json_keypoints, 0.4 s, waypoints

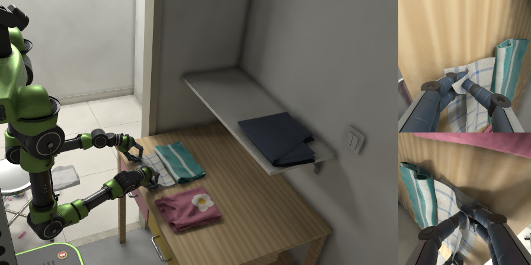R 567 -43 773, 55 28 -78, -74 -26 -62, 0, tips 0 -4 145, 12 2 147, -12 3 147. L 568 156 772, 58 -11 -81, 80 -14 59, 0, tips 0 3 144, 12 -4 147, -12 -3 146. Base. Camera -46 -1356 2104, 43 69 -58, 88 -46 10
{"right": {"points": [500.5, -77.1, 867.2, 574.4, -40.8, 779.2, 559.5, -46.1, 766.9], "thumb": [0.0, -4.0, 145.2], "index": [11.5, 2.4, 147.0], "middle": [-11.5, 3.3, 146.6]}, "left": {"points": [498.6, 168.8, 869.2, 576.1, 154.1, 778.2, 560.2, 156.9, 766.4], "thumb": [0.0, 2.9, 144.4], "index": [11.5, -3.8, 147.0], "middle": [-11.5, -3.5, 146.2]}, "base": [0.0, 0.0, 0.000]}

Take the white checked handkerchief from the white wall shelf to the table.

{"right": {"points": [487.6, -77.9, 864.6, 560.8, -42.5, 775.8, 545.9, -47.9, 763.6], "thumb": [0.0, 19.3, 130.6], "index": [11.5, -17.2, 136.1], "middle": [-11.5, -15.0, 136.9]}, "left": {"points": [485.0, 170.0, 867.2, 562.1, 155.7, 775.9, 546.2, 158.4, 764.1], "thumb": [0.0, -18.9, 131.0], "index": [11.5, 15.4, 136.4], "middle": [-11.5, 14.6, 136.7]}}
